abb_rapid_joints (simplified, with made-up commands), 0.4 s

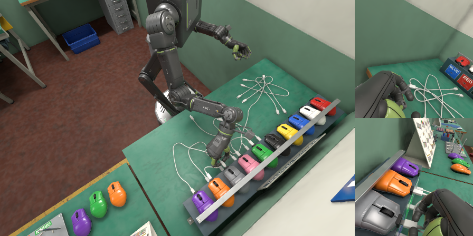R joints 23 23 14 87 -28 -97 103, 466 -575 100, 39 -27 -88, -54 -84 2, 3, tips 17 34 106, 19 58 108, 7 46 63, -10 43 56, -22 42 51. L joints -18 16 -24 128 -15 -40 95, 401 72 96, 50 -72 -47, -82 -57 0, 10, tips 17 -29 106, 17 -65 108, 6 -43 74, -10 -40 66, -21 -39 59. Torso joints 459. Base. Camera 405 -806 855, -24 42 -87, 91 41 -5
T_ROB_R: MoveAbsJ [23.3,23.4,13.6,86.5,-28.1,-97.3,103.3], v10, fine, tool0;
T_ROB_R: g_MoveTo 2.6;
T_ROB_R: Set_thumb [17.0,34.0,106.0];
T_ROB_R: Set_index [18.9,57.6,108.5];
T_ROB_R: Set_middle [6.6,45.6,62.8];
T_ROB_R: Set_ring [-10.5,43.4,55.6];
T_ROB_R: Set_little [-21.9,41.6,51.1];
T_ROB_L: MoveAbsJ [-18.2,16.2,-23.8,128.2,-14.8,-39.8,94.9], v10, fine, tool0;
T_ROB_L: g_MoveTo 9.8;
T_ROB_L: Set_thumb [17.5,-29.4,106.4];
T_ROB_L: Set_index [17.4,-64.9,108.0];
T_ROB_L: Set_middle [6.3,-43.4,74.0];
T_ROB_L: Set_ring [-9.8,-40.2,66.2];
T_ROB_L: Set_little [-21.4,-39.1,59.4];
Set_torso [458.5];
Set_base [0.0,0.0,0.0];

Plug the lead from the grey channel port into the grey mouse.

T_ROB_R: MoveAbsJ [23.5,23.5,13.5,86.1,-28.1,-97.0,103.4], v10, fine, tool0;
T_ROB_R: g_MoveTo 0.0;
T_ROB_R: Set_thumb [18.5,47.5,98.7];
T_ROB_R: Set_index [21.2,43.6,99.6];
T_ROB_R: Set_middle [6.7,45.6,62.9];
T_ROB_R: Set_ring [-10.7,43.8,55.3];
T_ROB_R: Set_little [-21.2,41.0,51.9];
T_ROB_L: MoveAbsJ [-18.2,16.2,-23.9,128.2,-14.8,-39.9,94.9], v10, fine, tool0;
T_ROB_L: g_MoveTo 9.9;
T_ROB_L: Set_thumb [17.4,-28.6,106.5];
T_ROB_L: Set_index [17.5,-65.2,107.8];
T_ROB_L: Set_middle [6.3,-43.6,74.0];
T_ROB_L: Set_ring [-9.8,-40.2,65.9];
T_ROB_L: Set_little [-20.8,-39.3,58.8];
Set_base [0.1,-0.1,0.0];
